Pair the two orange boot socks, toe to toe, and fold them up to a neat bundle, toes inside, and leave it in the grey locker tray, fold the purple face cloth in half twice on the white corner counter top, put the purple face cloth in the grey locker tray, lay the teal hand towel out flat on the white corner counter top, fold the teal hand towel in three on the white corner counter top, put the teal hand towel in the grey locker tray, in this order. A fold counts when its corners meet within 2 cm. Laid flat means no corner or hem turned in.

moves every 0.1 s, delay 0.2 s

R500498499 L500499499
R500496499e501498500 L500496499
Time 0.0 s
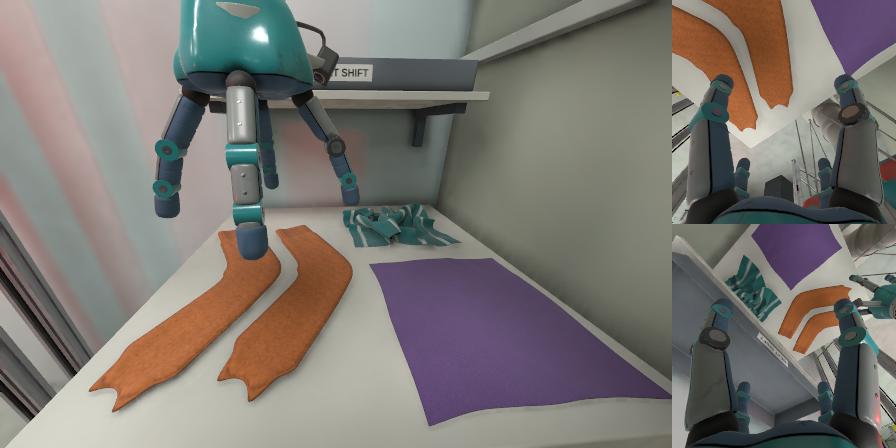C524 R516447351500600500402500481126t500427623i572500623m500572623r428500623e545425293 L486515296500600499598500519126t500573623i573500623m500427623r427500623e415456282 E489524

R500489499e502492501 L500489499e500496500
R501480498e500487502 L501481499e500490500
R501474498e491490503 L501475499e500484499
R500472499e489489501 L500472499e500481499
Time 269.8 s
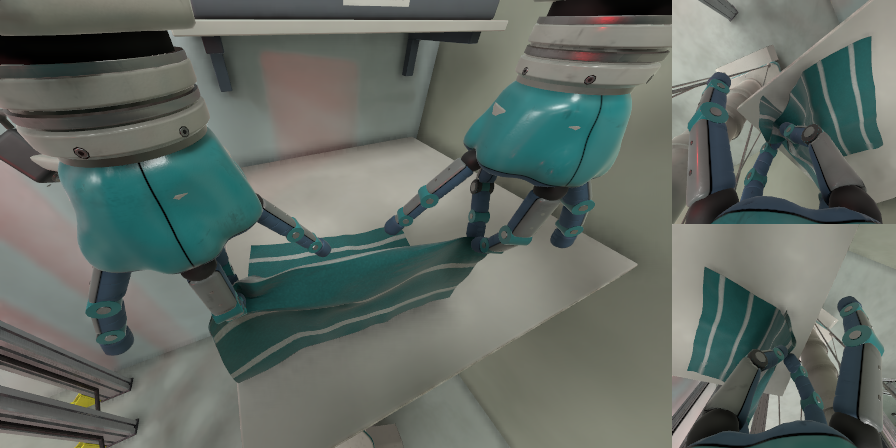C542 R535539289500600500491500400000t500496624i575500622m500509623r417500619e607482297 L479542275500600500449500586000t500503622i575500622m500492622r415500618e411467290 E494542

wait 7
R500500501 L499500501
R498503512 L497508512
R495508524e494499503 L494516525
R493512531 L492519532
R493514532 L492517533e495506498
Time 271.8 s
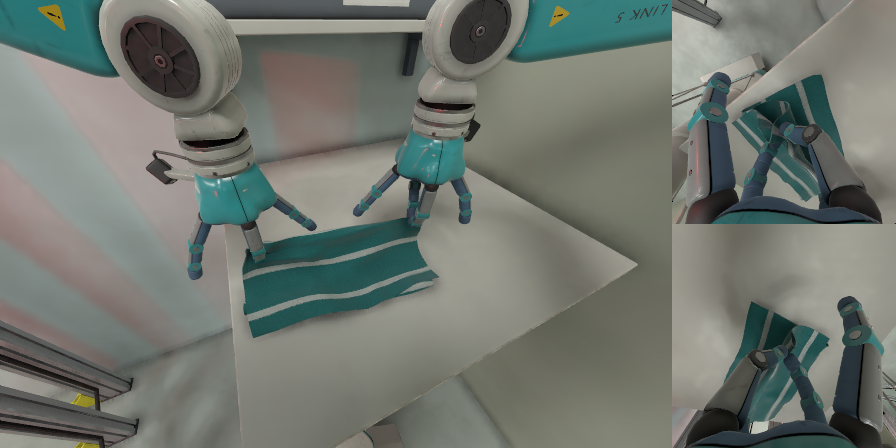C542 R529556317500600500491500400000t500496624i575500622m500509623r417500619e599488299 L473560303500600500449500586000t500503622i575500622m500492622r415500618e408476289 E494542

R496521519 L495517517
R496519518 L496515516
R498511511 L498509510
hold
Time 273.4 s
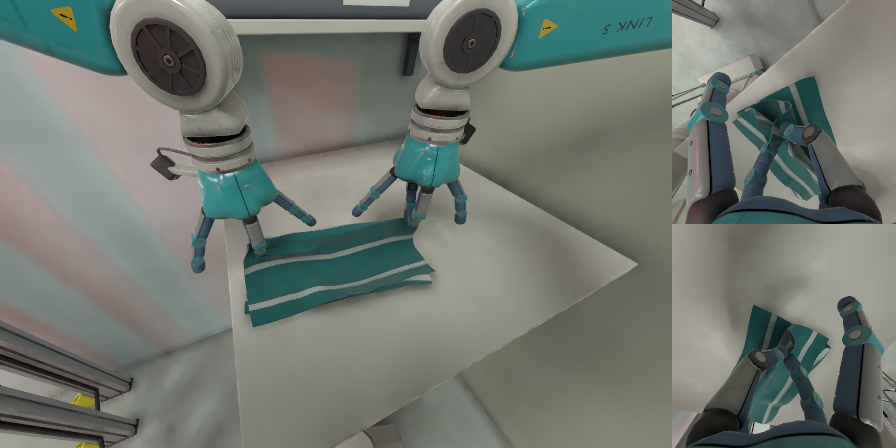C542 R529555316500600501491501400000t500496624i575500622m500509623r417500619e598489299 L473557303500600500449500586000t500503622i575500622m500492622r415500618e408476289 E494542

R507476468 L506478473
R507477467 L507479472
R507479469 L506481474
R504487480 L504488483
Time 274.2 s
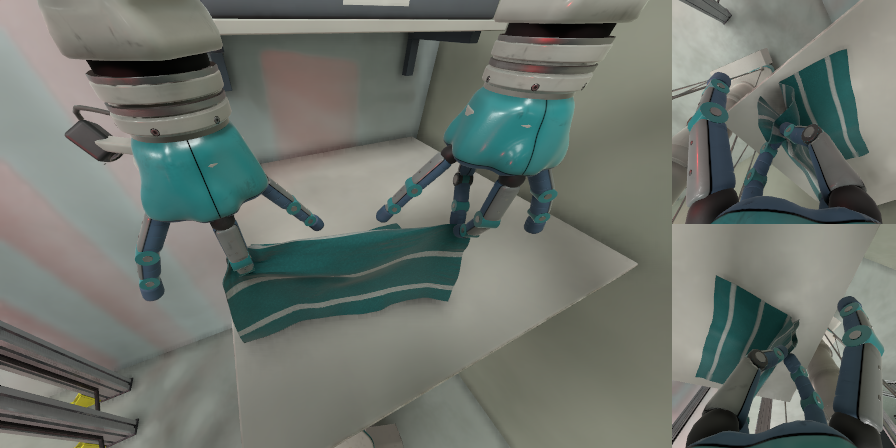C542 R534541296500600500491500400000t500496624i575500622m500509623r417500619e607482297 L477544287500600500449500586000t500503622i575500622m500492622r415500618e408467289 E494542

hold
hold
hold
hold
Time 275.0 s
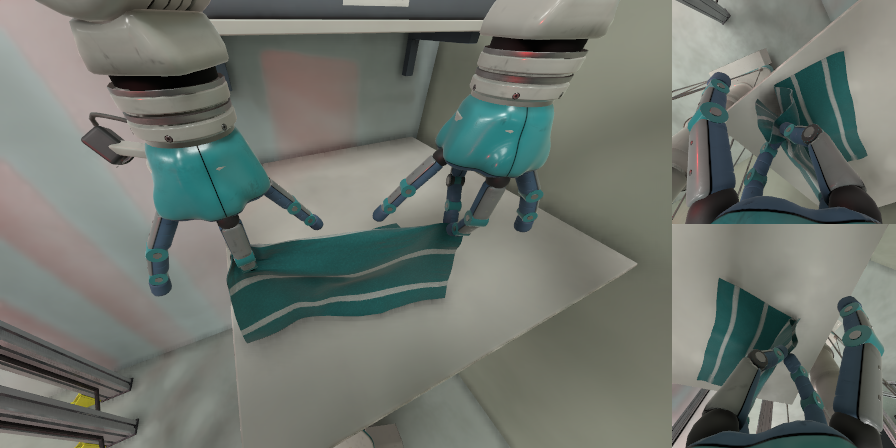C542 R533544300500600500491500400000t500496624i575500622m500509623r417500619e606483297 L476547291500600500449500586000t500503622i575500622m500492622r415500618e408468290 E494542

R495523526 L494521525
R495523523 L494521524
R495523523 L495521524e507510501
R496523523 L494521523e508511501
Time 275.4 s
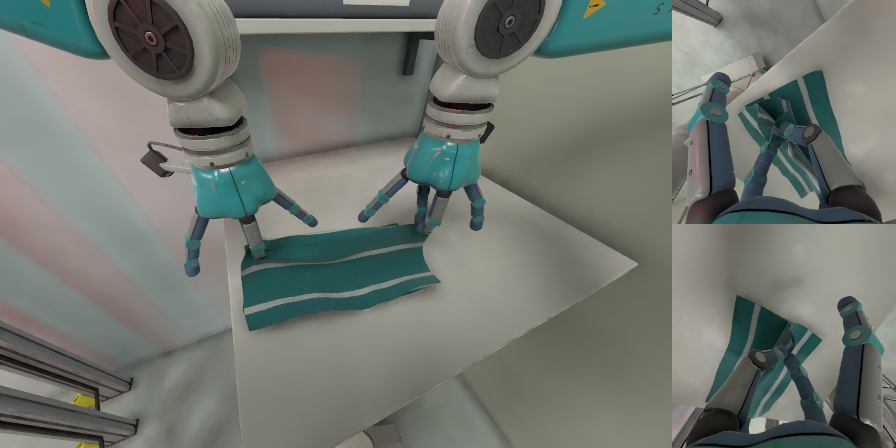C542 R530555312500600500491500400000t500496624i575500622m500509623r417500619e601487298 L473557303500600500449500586000t500503622i575500622m500492622r415500618e408475289 E494542

R496522523 L494520523
R495520521 L495519521
R497512512 L496512513
R500504504 L499503504
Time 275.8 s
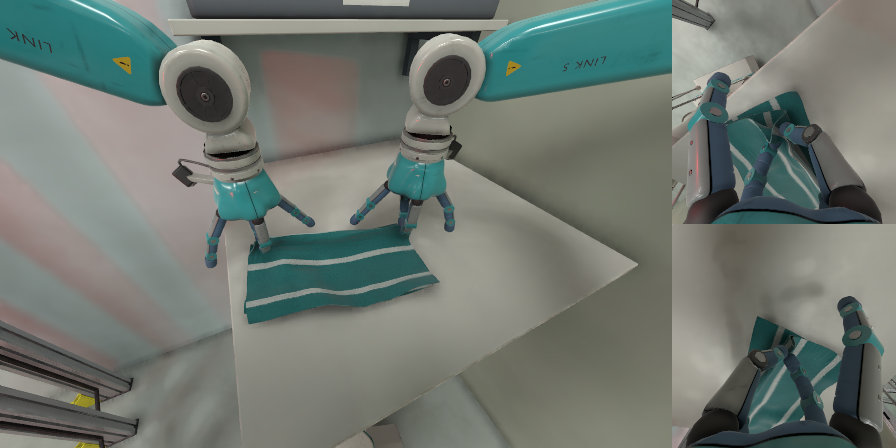C542 R528566323500600500491500400000t500496624i575500622m500509623r417500619e595493299 L471567313500600500449500586000t500503622i575500622m500492622r415500618e411480289 E494542

hold
L500498499
R500498499
R500496498 L500497498500501500500
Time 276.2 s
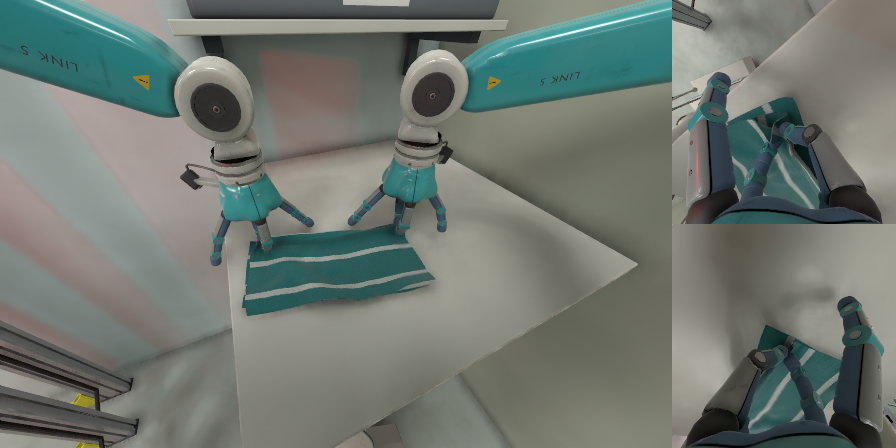C542 R528568325500600500491500400000t500496624i575500622m500509623r417500619e593494299 L471569315500600500449500586000t500503622i575500622m500492622r415500618e412482289 E494542

R502486490 L503487488499504500500
R503476483 L505476477497507500500
R504471479 L506471471496509499500
R504470478 L506471470496509499500
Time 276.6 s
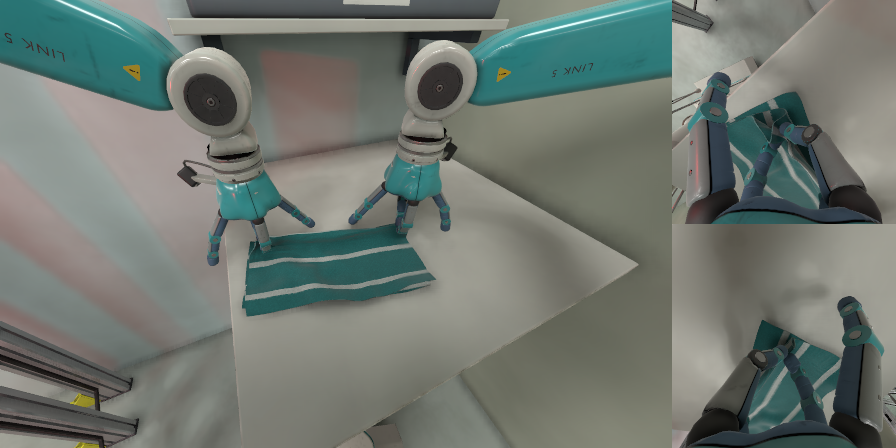C543 R528565322500600500491500400000t500496624i575500622m500509623r417500619e594493299 L471566312500600499452501588000t500503622i575500622m500492622r415500618e411481289 E494542

R505471476 L506473470496510499500
R505473474 L506474469496510498500
R505475471 L507476468495510498500
R506476468 L507478467495511498500
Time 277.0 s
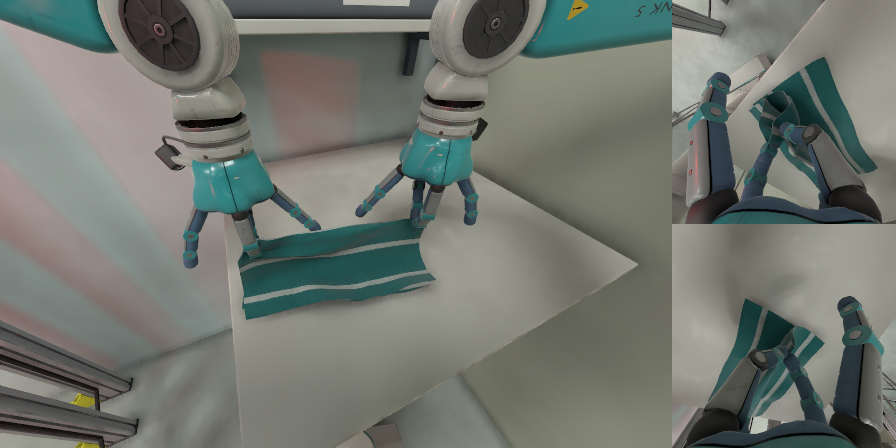C542 R530553313500600500491500400000t500496624i575500622m500509623r417500619e600488299 L474554299502600493465507594000t500503622i575500622m500492622r415500618e408474289 E494542

R507477467 L507479467494512497500
R506479469 L506480469495511498500
R504487481 L504487480497506499500
R502494493
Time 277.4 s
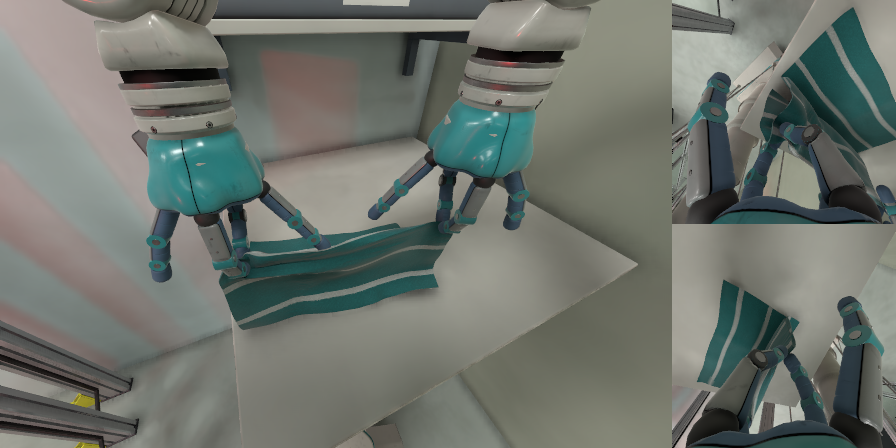C542 R533543299500600500491500400000t500496624i575500622m500509623r417500619e605483297 L477545286504599485482515597000t500503622i575500622m500492622r415500618e406470289 E494542

L500499499
hold
hold
R500499499
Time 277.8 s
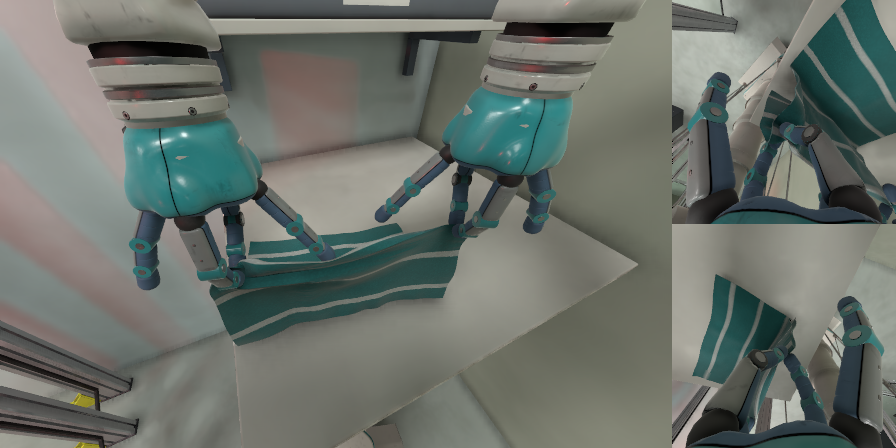C542 R534541296500600500491500400000t500496624i575500622m500509623r417500619e606482297 L477543282504599483485517597000t500503622i575500622m500492622r415500618e407469289 E494542

hold
hold
hold
R498506508 L498508508497511497500
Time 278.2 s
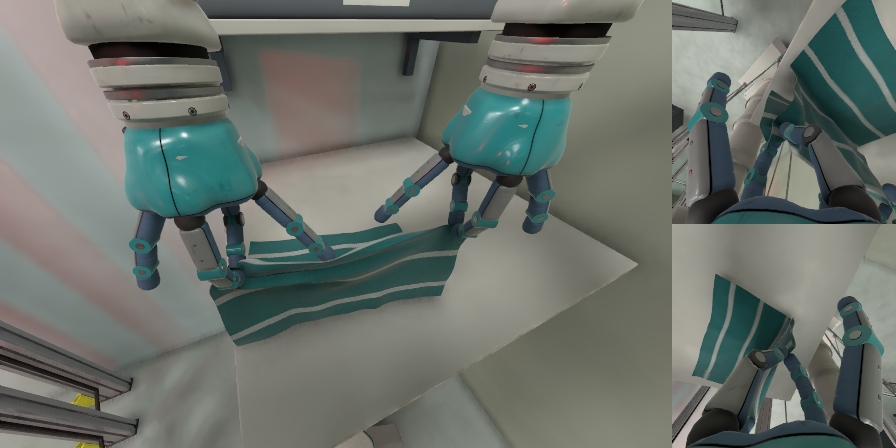C542 R534541296500600500491500400000t500496624i575500622m500509623r417500619e606482297 L477543282504599483485517597000t500503622i575500622m500492622r415500618e407469289 E494542

R495513518 L495517518495522494500
R494518523e491505503 L493521525496524494500
R495520524e491505503 L493522527498521495500
R495521524e491510502 L494522526499518496500
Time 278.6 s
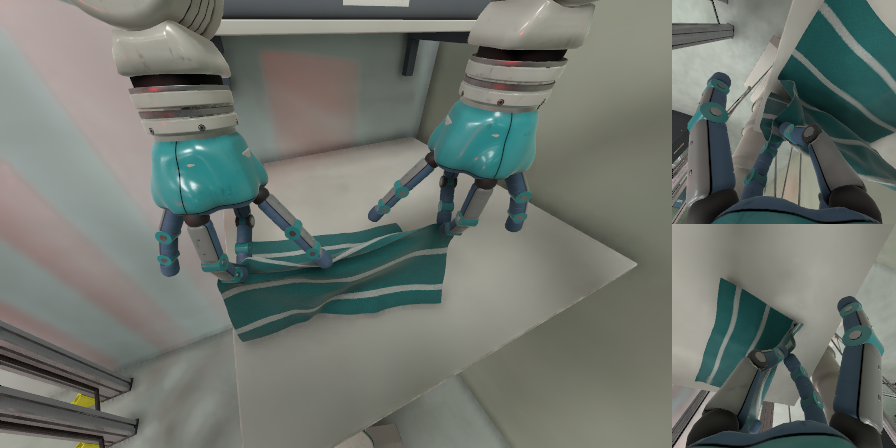C542 R532545301500600500491500400000t500496624i575500622m500509623r417500619e605484297 L476548287505597478505522597000t500503622i575500622m500492622r415500618e406472288 E494542

R495522523 L494521525500514496500
R496521522 L494519522501509498500
R496520521 L495517519
R496520520 L496516517502502500500
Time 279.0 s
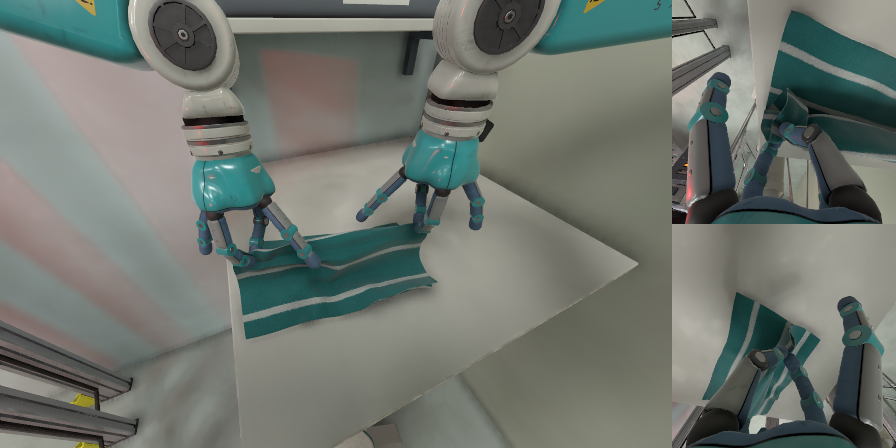C542 R530554312500600500491500400000t500496624i575500622m500509623r417500619e601487299 L474558299506597475529522593000t500503622i575500622m500492622r415500618e407479288 E494542

R496520520 L496516517502502500500
R496519520 L495516517502502500500
R497517518 L496515515502501500500
R498510511 L497509509
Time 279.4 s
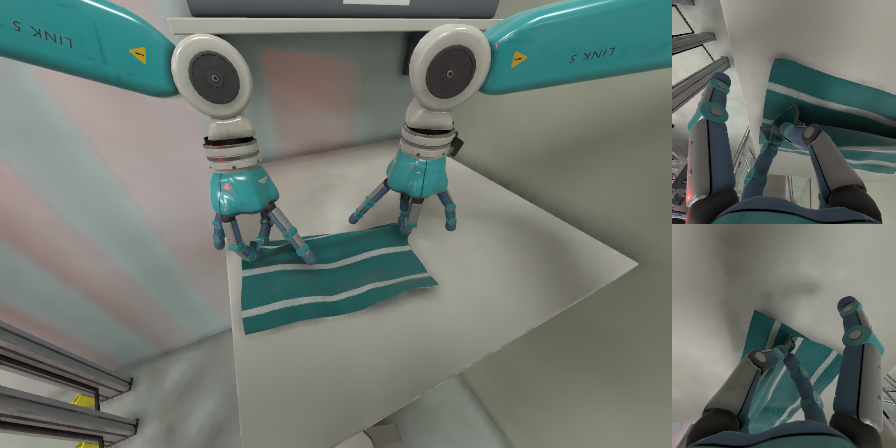C542 R528564321500600500491500400000t500496624i575500622m500509623r417500619e596492299 L472565307505597476533521592000t500503622i575500622m500492622r415500618e410484288 E494542

hold
hold
hold
R503487491 L503486490500501505500
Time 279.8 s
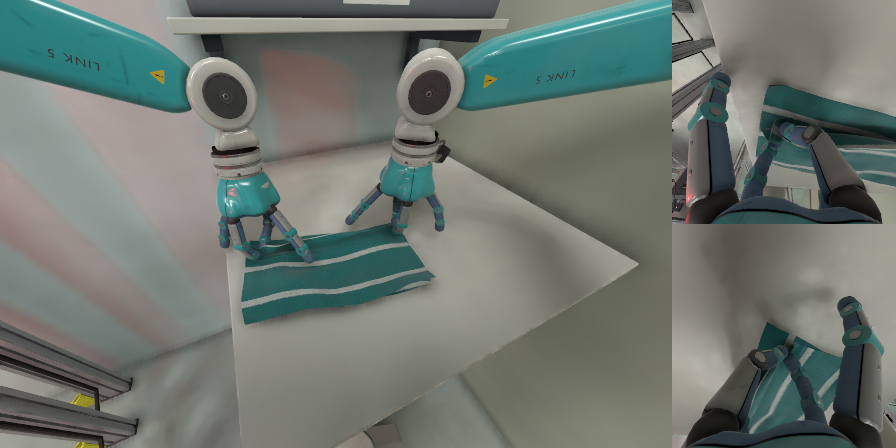C542 R527568325500600500491500400000t500496624i575500622m500509623r417500619e592494299 L471569310505597478533519592000t500503622i575500622m500492622r415500618e412486288 E494542

R505474482 L506474481499501510500
R507468477 L508469477499501511500
R507469475 L507471476498501511500
R506471474 L506473478498502512500
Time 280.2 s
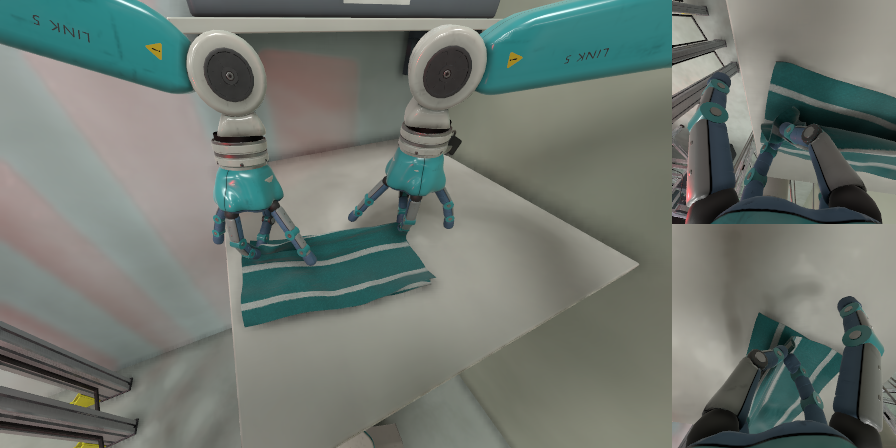C542 R528561320500600500491500400000t500496624i575500622m500509623r417500619e595492299 L472562305496597477532523592000t500503622i575500622m500492622r415500618e414482289 E494542

R507472473 L506475478497502513500
R508474472 L507476478497501512500
R508476470 L507478478497501512500t500475479
R508477469 L506480478496501513500
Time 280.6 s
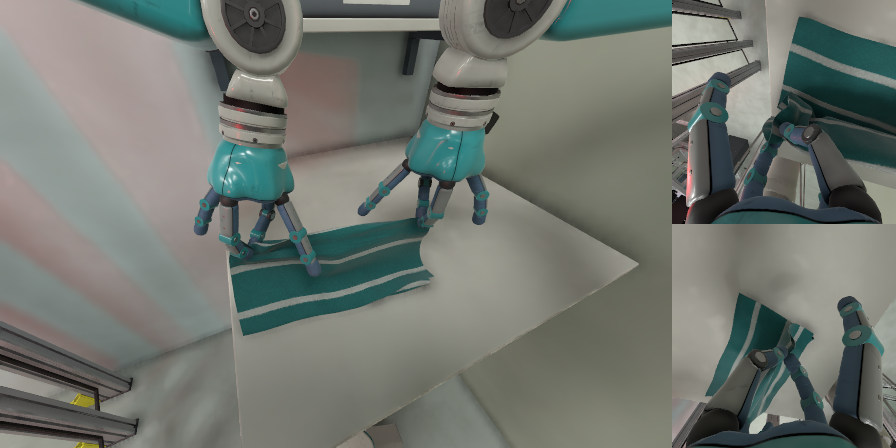C542 R531550309500600500491500400000t500496624i575500622m500509623r417500619e601486298 L475551296478594474530532590000t500503622i575500622m500492622r415500618e420474292 E494542

R508479470 L506482480496501512500
R505487481 L504488487498501507500
R502494492
L499499499
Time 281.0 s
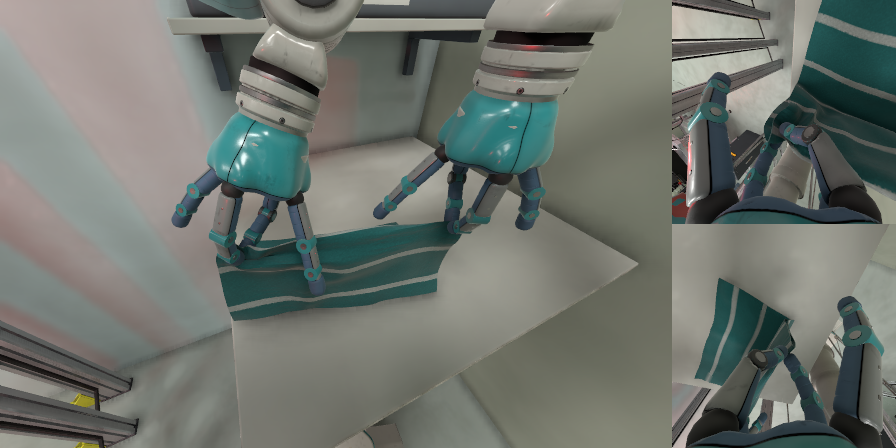C542 R534541298500600501491501400000t500496624i575500622m500509623r417500619e606482297 L477543288463588470525540588000t500503622i575500622m500492622r415500618e430470293 E494542

L499499500
hold
L499499500500500500500
hold
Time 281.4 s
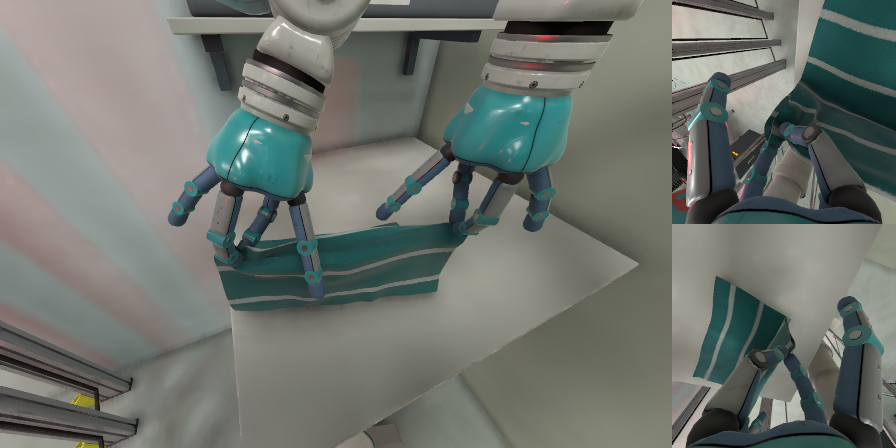C542 R534541297500600500491500400000t500496624i575500622m500509623r417500619e607482297 L477543287462588470525541588000t500503622i575500622m500492622r415500618e431469293 E494542

hold
hold
R498510513 L496510513499502495500
R495522526e491509502 L492521527498503490500
